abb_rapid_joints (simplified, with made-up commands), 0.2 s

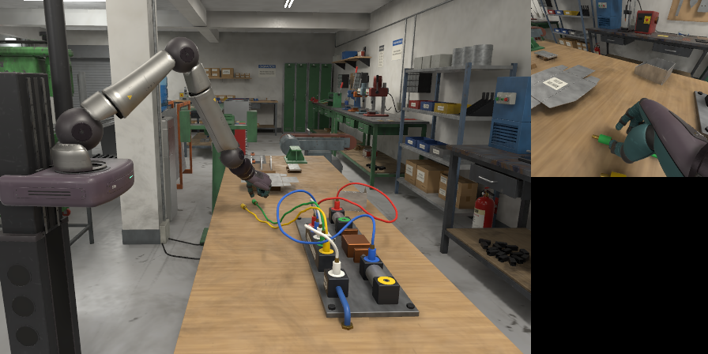R joints -32 55 2 98 -37 -23 68, 507 400 48, -16 52 -84, 96 29 -1, 10, tips 15 29 125, 15 65 126, 6 43 74, -10 40 66, -21 39 60. Torso joints 769. Base. Camera 604 -1061 450, -4 97 -22, 100 5 1
MoveAbsJ [-32.1,54.9,1.6,97.8,-37.1,-22.8,67.8], v10, fine, tool0;
g_MoveTo 9.7;
Set_thumb [15.2,29.3,124.6];
Set_index [15.4,64.9,125.7];
Set_middle [6.4,43.1,73.8];
Set_ring [-9.6,39.9,66.0];
Set_little [-21.4,39.3,59.7];
Set_torso [769.0];
Set_base [0.0,0.0,0.0];

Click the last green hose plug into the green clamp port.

MoveAbsJ [-29.3,57.3,3.3,96.5,-41.8,-24.5,67.7], v60, fine, tool0;
Set_thumb [15.0,29.5,124.8];
Set_index [15.5,65.4,125.8];
Set_middle [6.4,43.1,73.7];
Set_ring [-9.6,40.4,65.7];
Set_little [-20.7,38.9,59.3];
Set_base [0.0,0.1,0.0];
